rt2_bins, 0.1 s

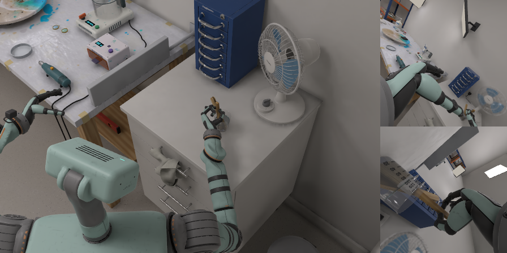R 624 -336 1033, 76 -62 19, 60 78 16, 3, tips 15 27 90, 18 48 91, 5 38 53. L 437 157 1283, 27 -95 -14, -96 -28 6, 81, tips 13 10 103, 18 -89 104, 3 -89 105. Camera -410 -234 2151, 64 0 -76, -3 -100 -3

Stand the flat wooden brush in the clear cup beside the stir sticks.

0 127 128 128 128 130 127 255 128 128 128 128 128 128 128 128 128 128 128 128 128 128 128 0 128 128 128 128 128 128 128 128 128
